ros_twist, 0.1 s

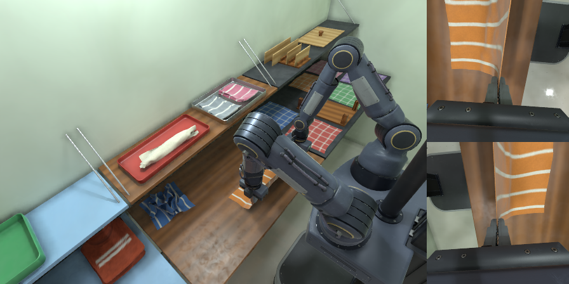R 375 -123 124, 1 7 -100, 100 1 1, 2. L 386 184 114, 1 -8 -100, -100 0 -1, 2. Base. Camera 50 659 1013, 55 -48 -69, -72 -69 -10

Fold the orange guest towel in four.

right_twist: {linear: {x: 0.047, y: 0.001, z: -0.087}, angular: {x: 0.02, y: 0.16, z: 0.00}}
right_gripper: {position: 0.000}
left_twist: {linear: {x: 0.027, y: -0.016, z: -0.098}, angular: {x: 0.03, y: 0.17, z: -0.01}}
left_gripper: {position: 0.000}
cmd_vel: {linear: {x: 0.000, y: 0.000}, angular: {z: 0.00}}
